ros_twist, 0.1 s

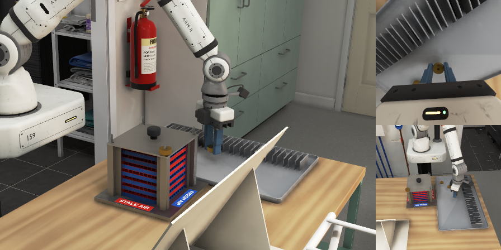R 553 238 43, 0 0 -100, 89 -46 0, 27. Base. Camera 1181 -1059 643, -45 82 -35, 87 49 3

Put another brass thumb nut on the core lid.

twist: {linear: {x: 0.012, y: -0.110, z: 0.152}, angular: {x: -0.03, y: 0.01, z: 1.49}}
gripper: {position: 0.017}
cmd_vel: {linear: {x: 0.000, y: 0.000}, angular: {z: 0.00}}
